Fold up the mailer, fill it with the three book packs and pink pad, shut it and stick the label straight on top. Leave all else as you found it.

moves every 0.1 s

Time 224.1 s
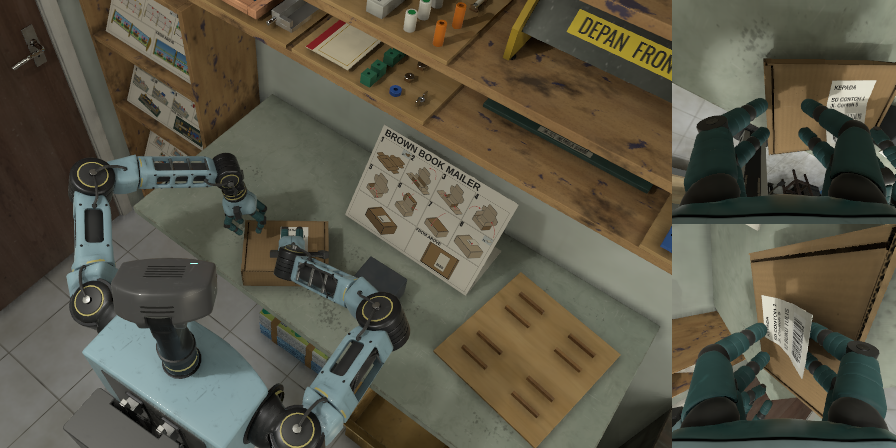C554 R485856483498572570502570428037t518475631i519529630m481525631r481475631e535786393 L456851496517599500598483503034t518525631i519475631m481475631r481525631e380775466

hold
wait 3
R501499498
hold
hold
hold
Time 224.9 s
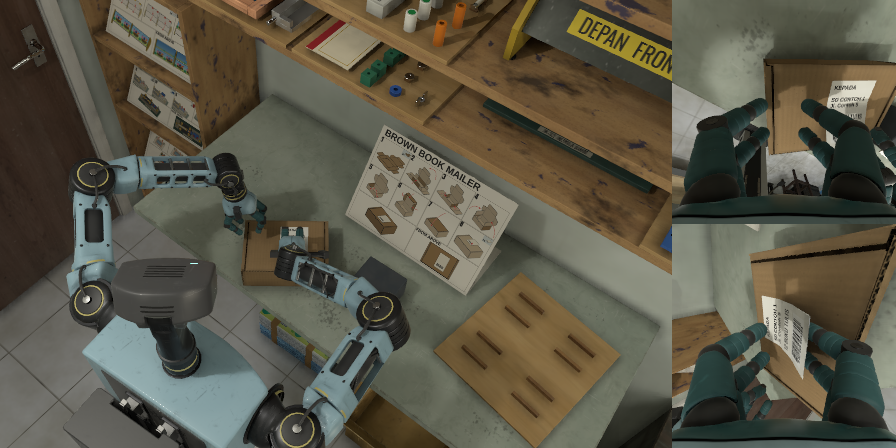C554 R486856483498572570502570428034t518475631i519525631m481525631r481475631e535786393 L456851496517599500598483503034t518525631i519475631m481475631r481525631e380775466

R500499492
R500499486
R500499481
R503498480499500500500
R515491484497503500500
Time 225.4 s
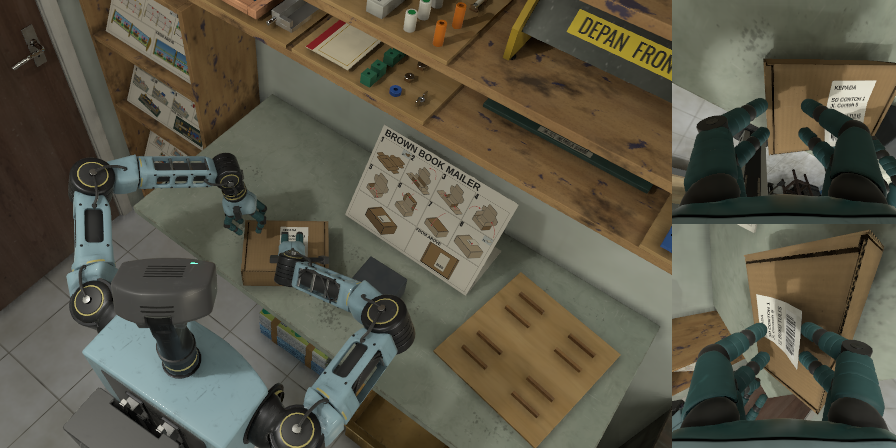C554 R486855478498572570502570428034t518475631i519525631m481525631r481475631e538785391 L456851496517599500598483503034t518525631i519475631m481475631r481525631e380775466

R529483490494505501500
R539478493492507501500
R545477494491508502500 L502499499
R547479494490508502500 L513500498501500502500
R549481494490508501500e510483485 L526502497501500504500
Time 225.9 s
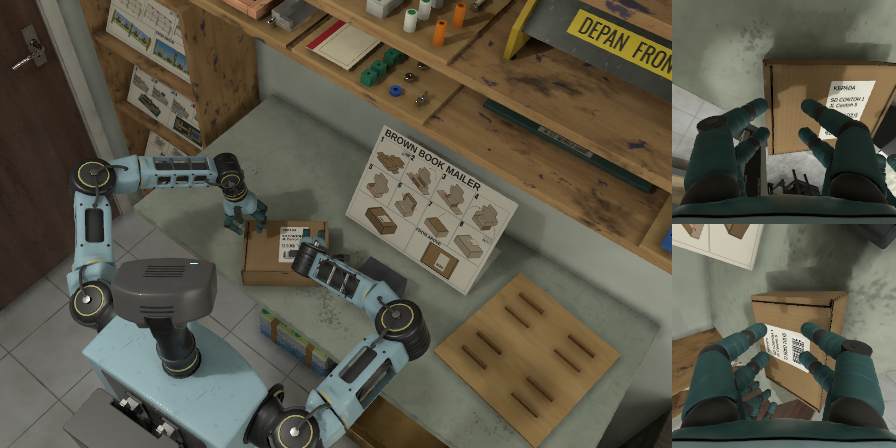C554 R501848475503579562494562422034t518475631i519525631m481525631r481475631e544778384 L457851496517599500599483503034t518525631i519475631m481475631r481525631e381775466

R550485494490508501500 L537503496501501506500
R552489494490509501500 L543503496500501507500
R552493494490509501500 L545504496500501508500
R551496493490508501500 L546503496501501508500
R551499493490508501500 L546504496501501507500
